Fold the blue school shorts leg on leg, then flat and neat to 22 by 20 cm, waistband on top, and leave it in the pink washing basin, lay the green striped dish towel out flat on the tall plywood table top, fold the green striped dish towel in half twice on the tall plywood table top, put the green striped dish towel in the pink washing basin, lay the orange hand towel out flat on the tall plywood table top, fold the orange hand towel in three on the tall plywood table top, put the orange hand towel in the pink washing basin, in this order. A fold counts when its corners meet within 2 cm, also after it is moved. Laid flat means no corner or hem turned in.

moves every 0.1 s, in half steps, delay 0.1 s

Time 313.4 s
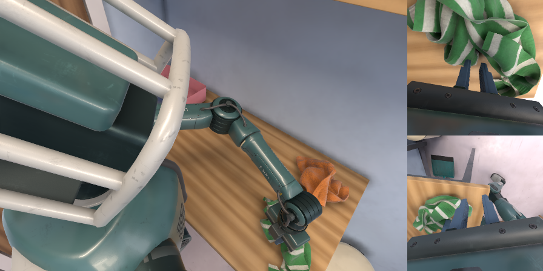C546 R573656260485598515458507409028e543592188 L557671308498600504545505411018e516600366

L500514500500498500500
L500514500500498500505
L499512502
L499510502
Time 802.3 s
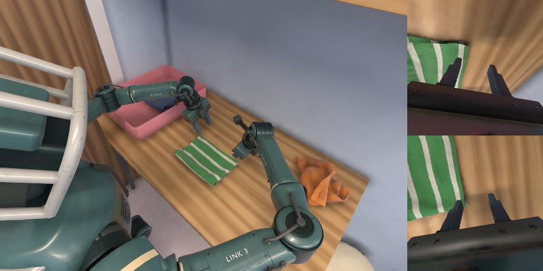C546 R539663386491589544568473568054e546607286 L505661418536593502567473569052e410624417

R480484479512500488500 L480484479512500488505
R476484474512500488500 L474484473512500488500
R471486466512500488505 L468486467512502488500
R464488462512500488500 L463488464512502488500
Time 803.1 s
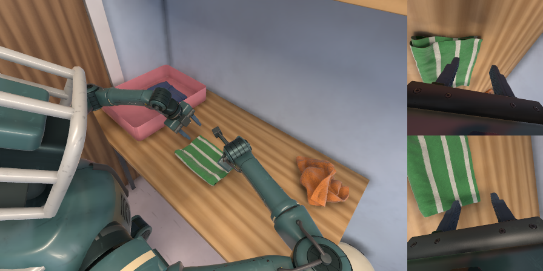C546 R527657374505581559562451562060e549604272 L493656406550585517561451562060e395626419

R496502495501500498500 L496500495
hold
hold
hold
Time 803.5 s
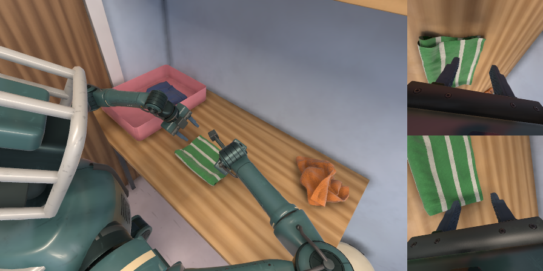C546 R526658373507580559561450561060e549604271 L492656405551584518561450562060e394626419

hold
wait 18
R499500502498496499503 L501502503499500502500
R497500501495490497504 L503502507498500503503
R496500502491484495500 L505502510494500506500
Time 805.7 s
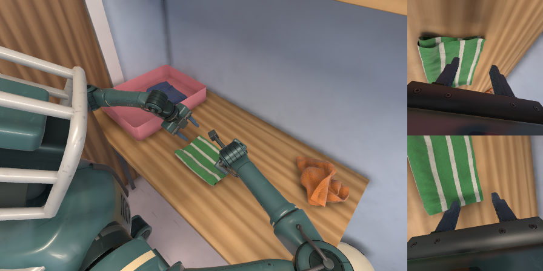C546 R526658373505581558558450564064e549603272 L492656405550585517561452562063e395626419

R496500502491482492504 L508502514490500508500
R495500504487476490500 L508504519489500510500
R492500505484472488503 L509506520488500512503
R492500505484468488500 L510506522487500513500
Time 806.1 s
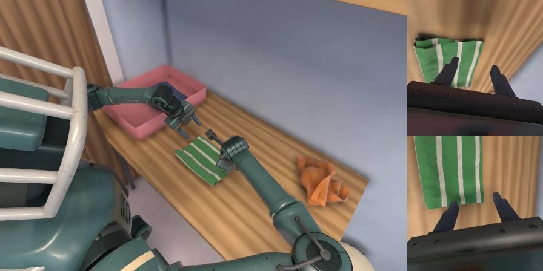C546 R524658374502586551543453577071e549601276 L494657409544589510564461566066e398625419

R491502504482468487504 L510506522487500513500e526486499
R492502505482466487500 L510506522487500513500
R490502505482466487504 L508508521486500512503
R491502507482466487500 L509508520486500512500
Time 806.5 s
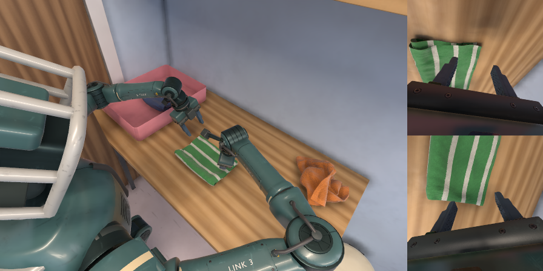C546 R523658375498592540518461590079e547599282 L496658413535594501568474569069e403623419

R491500507482468487504 L509506520487498513500
R490500505484466488500 L509508520487498513500
R490502505487464490503 L508510519486500512503
R489504507488462493500 L506510517486500512500
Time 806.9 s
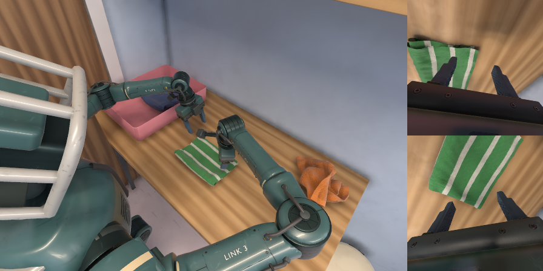C546 R520658376498596528492472596086e544598290 L498660417526596491569488571072e410622417

R489506507489462496504e489496526 L506508517487500511500
R489508507490462497500 L508510519488500512500
R490508505491462495504 L508510519487500511500
R489510507491462495500 L507510516487500511500
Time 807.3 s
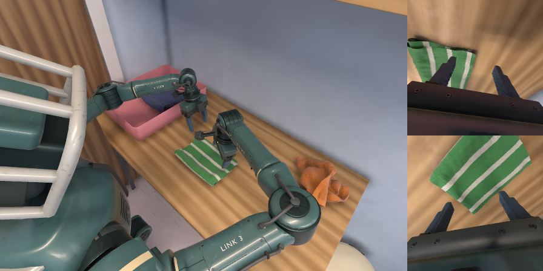C546 R518660378494598520464479591094e542598295 L499662421517597481570501571072e417621415

R489508507489462496503 L505510515487500511503
R489510507489464496500 L505512515488500512500
R489510507490466497500 L503512514489500510500
R491510507493470496500 L503510511490500508500
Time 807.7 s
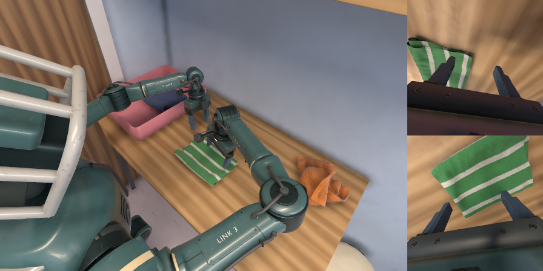C546 R516662379493599511441487580097e539599301 L500664424510596472569514571075e425620412

R492508505495474497504 L504508509491498507500
R493506503497482498500 L503506507492498505500
R495504501497488498500 L502504504495500504500
R497502501498494499500
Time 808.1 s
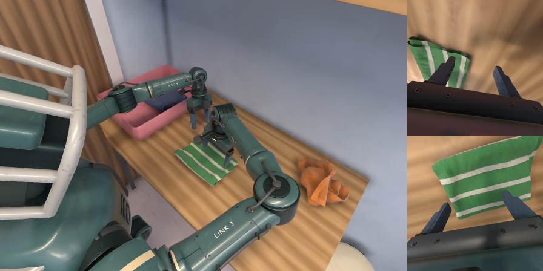C546 R514663380493600507429491570101e537600304 L501666425506594467568520570075e431619409

hold
hold
hold
R495502504498500499500 L491494504504500498500
R490506508 L483486506506500494497
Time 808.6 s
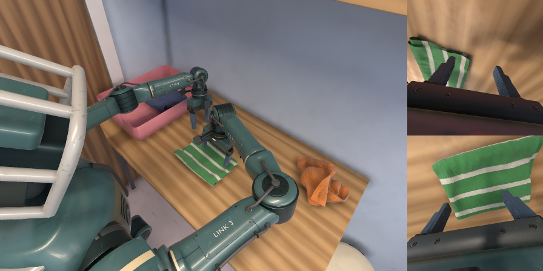C546 R514663380493600506429491570101e537600305 L501666425506594467568520570075e430619410

R484510516498500496500 L469476509510500492500
R480514518496500495500 L460470509511500490500
R478516517494500494500 L455468506513500489500
R481518516494500494500 L454470503514500488500
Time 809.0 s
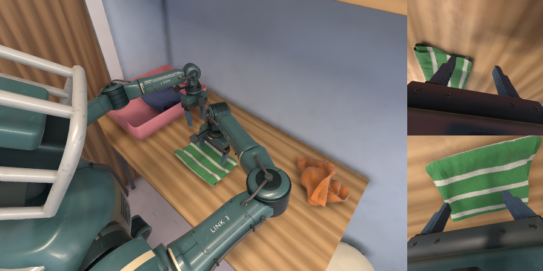C546 R510666383496600504429495570101e533601311 L494660427512596474569510571072e415619416

R487518513 L455472497515500486500
R489518510498500496500 L455476494515502486500
R491518507 L456480488515502486500
R492518505498500499500 L454482484515500486500
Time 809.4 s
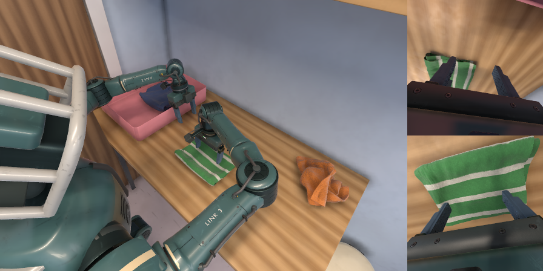C546 R508669386499600501428499570101e530603315 L484655427522597486570495571072e399620420

R495518504498500499500 L451482477518500485500
R495518504 L452484476518500485500
R496516502 L462490477514500488500
R499512502 L474494485508500491500
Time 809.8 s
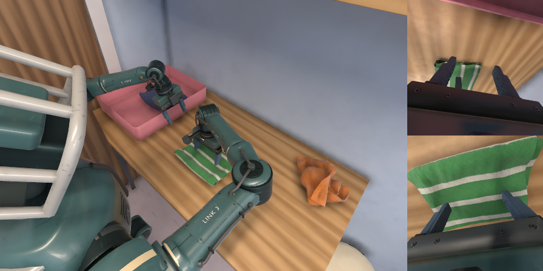C546 R506673387500600500428500570101e529605316 L474651422532595499568478570072e382620420

L487498490
hold
hold
hold
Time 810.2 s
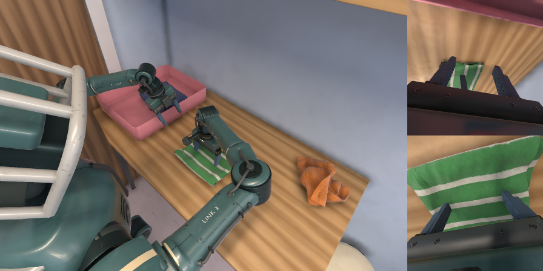C546 R506674387500600500428500570101e529605316 L472651421535594501567474569072e380620419

R500502500
R500508500
R500512500
R500512500
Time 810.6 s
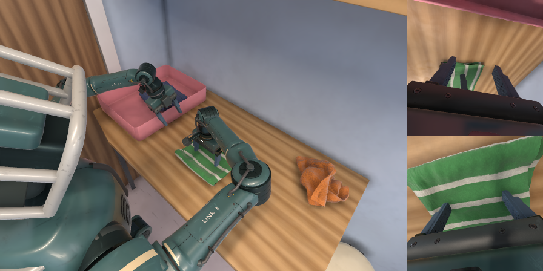C546 R506676387500600500428500570101e528606317 L472651421535594501567474569072e380620419

R500512500
R498512499
R498512499
R500510500
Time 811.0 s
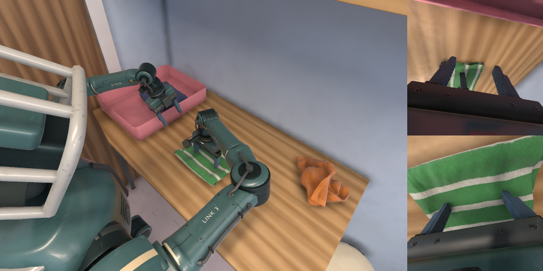C546 R506678387500600500428500570101e528607317 L472651421535594501567474569072e380620419

R502510501
R500500500
hold
hold
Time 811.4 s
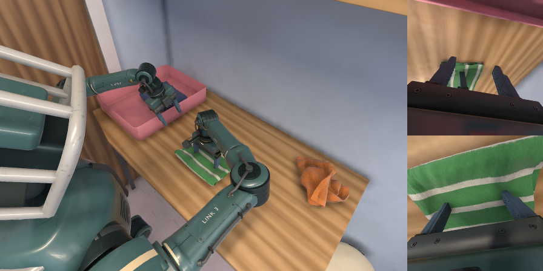C546 R506678387500600500428500570101e528607317 L472651421535594501567474569072e380620419

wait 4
R502502501
R502504501499502497500
R502508501
hold
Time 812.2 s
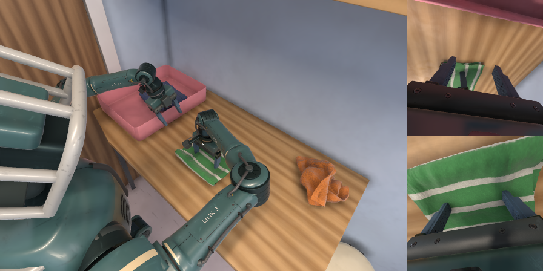C546 R506679387501600500429501570100e528607317 L472651421535594501567474569072e380620419

hold
hold
R501508498500504500500
R499506497500510500500
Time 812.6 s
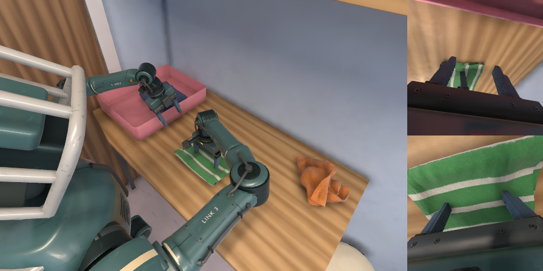C546 R506679387500600500429500571101e528607317 L472651421535594501567474569072e380620419

R498506496498516499500
R496506495498522499500
R494506494500528500500
R493506491500534500500
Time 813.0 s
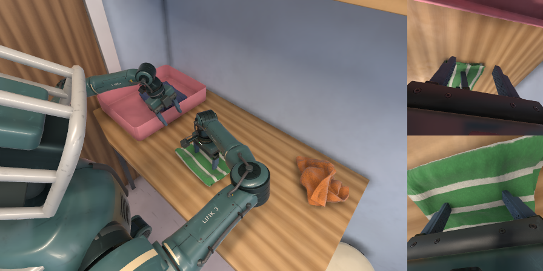C546 R506679386500600500441500580100e529607316 L472651421535594501567474569072e380620419

R493506491498536499500
R492508490498536499500
R492508490500538500500
R495506490500538500500
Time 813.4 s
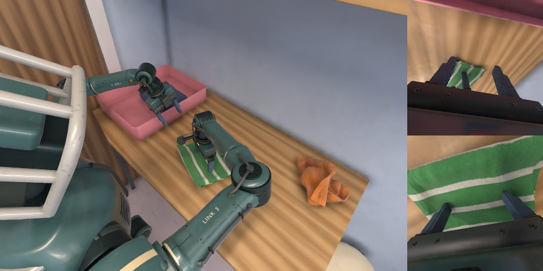C546 R504679385501600500463500593101e529607316 L472651421535594501567474569072e380620419

R495506490500536500500
R493508489500536500500
R493508489500538500500
R492508490499538502500
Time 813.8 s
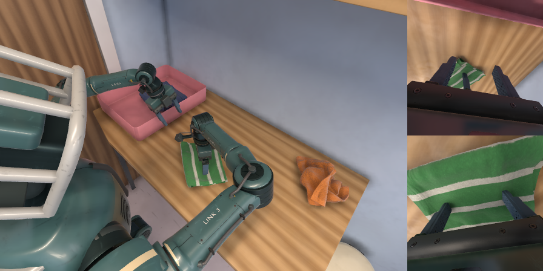C546 R502679383501600500488500599100e530606315 L472651421535594501567474569072e380620419

R492506490499538502500
R492508490500538500500
R493508491500536500500
R492508490500536500500
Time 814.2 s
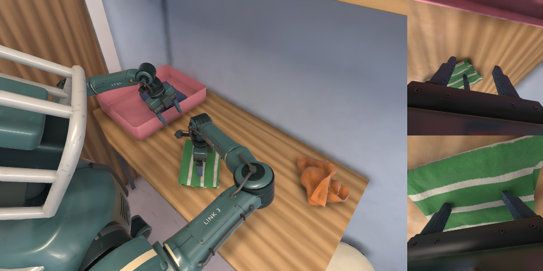C546 R501679381501600500514500599100e530605315 L472651421535594501567474569072e380620419

R492506490500538500500
R492506490500538500500
R492506490500538500500
R492506490500536500500
